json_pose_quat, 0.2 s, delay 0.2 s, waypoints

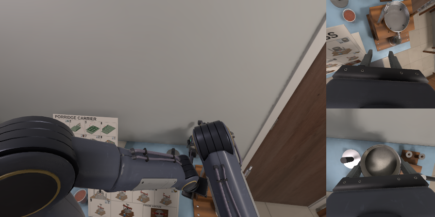R 639 -143 106, 35 6 -93, 17 -99 0, 100. L 320 -91 240, 25 -30 -92, -36 -91 20, 47. Base. Camera 61 7 802, 80 8 -59, 10 -100 0
{"right": {"position": [0.639, -0.143, 0.106], "rotation": [0.016, -0.980, -0.085, -0.181], "gripper": 0.100}, "left": {"position": [0.320, -0.091, 0.240], "rotation": [0.129, 0.966, -0.166, 0.150], "gripper": 0.047}, "base": [0.000, 0.000, 0.000]}

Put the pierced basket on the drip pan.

{"right": {"position": [0.589, -0.169, 0.197], "rotation": [0.018, -0.980, -0.085, -0.181], "gripper": 0.090}, "left": {"position": [0.329, -0.012, 0.324], "rotation": [0.112, 0.977, -0.099, 0.151]}, "base": [0.001, 0.000, 0.000]}
